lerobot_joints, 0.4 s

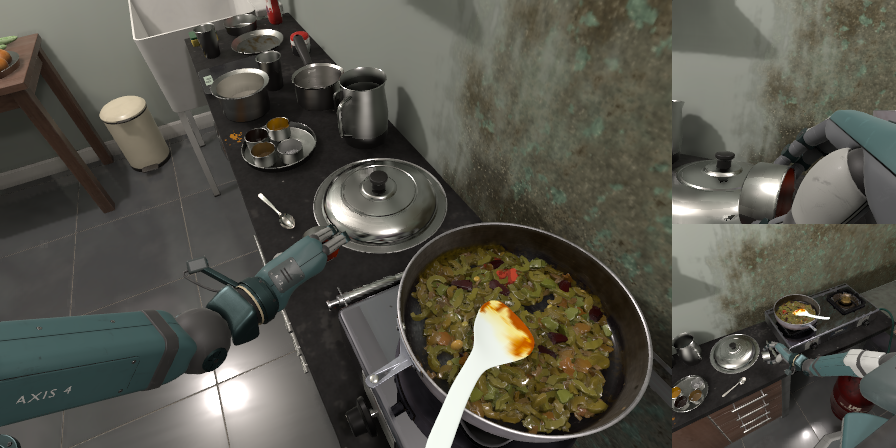R joints -69 23 117 -38 37, 261 619 98, -9 77 -63, 71 50 50, 51, tips 15 13 124, 21 78 126, 4 79 126. Torso joints 477. Camera 482 286 589, -32 58 -74, 92 38 -10
{"j1.pos": -69.1, "j2.pos": 22.7, "j3.pos": 116.6, "j4.pos": -37.8, "j5.pos": 37.1, "grip.pos": 53, "thumb_x.pos": 14.6, "thumb_y.pos": 12.9, "thumb_z.pos": 124.4, "index_x.pos": 21.4, "index_y.pos": 77.8, "index_z.pos": 125.6, "middle_x.pos": 4.1, "middle_y.pos": 79.2, "middle_z.pos": 125.7, "t1.pos": 476.8}

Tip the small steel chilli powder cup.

{"j1.pos": -69.5, "j2.pos": 22.4, "j3.pos": 116.3, "j4.pos": -36.2, "j5.pos": 32.8, "grip.pos": 37, "thumb_x.pos": 17.6, "thumb_y.pos": 33.9, "thumb_z.pos": 121.3, "index_x.pos": 20.3, "index_y.pos": 63.7, "index_z.pos": 123.4, "middle_x.pos": 3.4, "middle_y.pos": 72.3, "middle_z.pos": 124.3, "t1.pos": 476.8}
